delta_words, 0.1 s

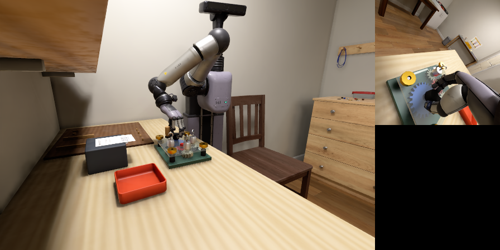R -45 197 629, 0 100 0, 67 0 -75, 30, tips 13 18 105, 20 60 105, 6 60 105, -8 34 52. Base. Camera 1043, 0 25 97, 100 0 0

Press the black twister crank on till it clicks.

R up 1 open 1t500500500i500500500m500500500r500500503 B500500500
